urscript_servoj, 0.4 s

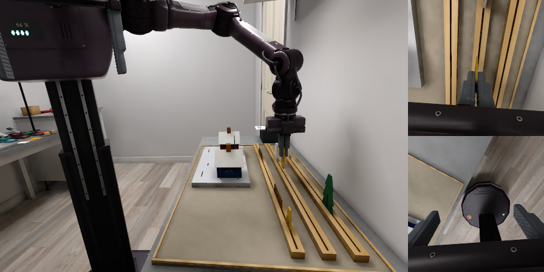R joints 145 -10 -133 96 -29 48 -158, 439 69 378, 0 0 -100, 0 -100 0, 110. L joints 56 92 -92 84 -53 5 49, 302 600 101, 0 0 -100, 55 83 0, 3. Torso joints 838. Base. Camera 739 104 349, -87 41 -27, 45 89 -7
servoj([2.5265, -0.1747, -2.3258, 1.6806, -0.5050, 0.8391, -2.7554]) # right
rq_move(0) # right
servoj([0.9703, 1.6138, -1.6104, 1.4601, -0.9325, 0.0841, 0.8600]) # left
rq_move(249) # left
set_torso([0.838])
set_base([0.000, 0.000, 0.0000])

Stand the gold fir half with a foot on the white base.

servoj([2.5251, -0.1758, -2.3268, 1.6781, -0.5047, 0.8396, -2.7560]) # right
servoj([1.0698, 1.9148, -1.6443, 1.8820, -1.0004, -0.0071, 0.9440]) # left
rq_move(255) # left
